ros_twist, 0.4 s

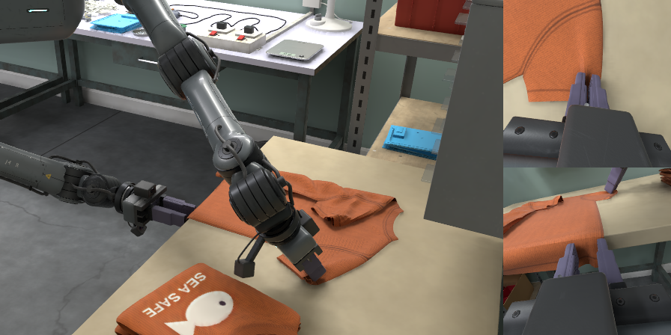R 402 277 738, 73 68 0, 68 -73 0, 28. L 679 421 770, -5 56 -83, 100 9 1, 7. Base. Camera 1323 11 1366, -81 36 -47, 39 92 4

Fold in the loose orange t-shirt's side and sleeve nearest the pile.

right_twist: {linear: {x: 0.000, y: 0.000, z: 0.000}, angular: {x: 0.00, y: 0.00, z: 0.00}}
right_gripper: {position: 0.028}
left_twist: {linear: {x: 0.001, y: 0.001, z: 0.001}, angular: {x: -0.02, y: 0.00, z: 0.00}}
left_gripper: {position: 0.002}
cmd_vel: {linear: {x: 0.000, y: 0.000}, angular: {z: 0.000}}
